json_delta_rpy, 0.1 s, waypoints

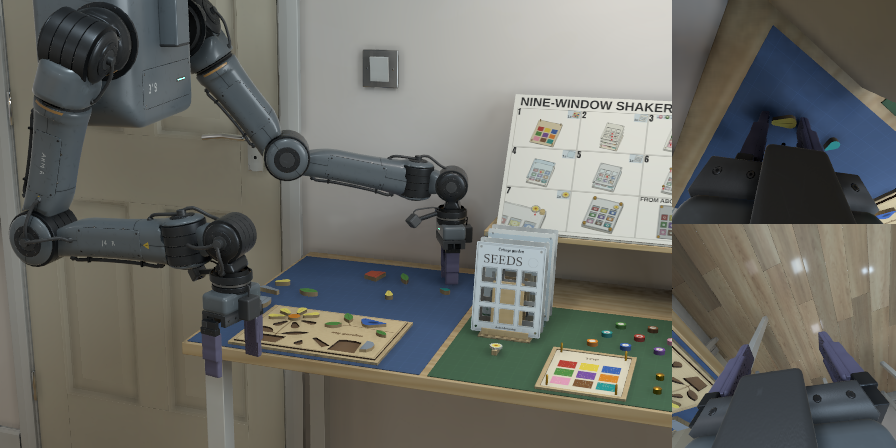R 300 -280 64, 0 0 -100, -34 -94 0, 94. L 571 391 15, 0 0 -100, 30 -95 0, 42. Base. Camera 835 -1777 720, -23 94 -26, 97 23 0

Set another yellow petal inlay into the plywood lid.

{"right": {"position": {"x": 0.6, "y": 0.1, "z": 0.5}}, "left": {"position": {"x": 0.0, "y": 0.0, "z": 15.4}, "rotation": {"roll": 0.0, "pitch": -0.2, "yaw": 0.5}}}
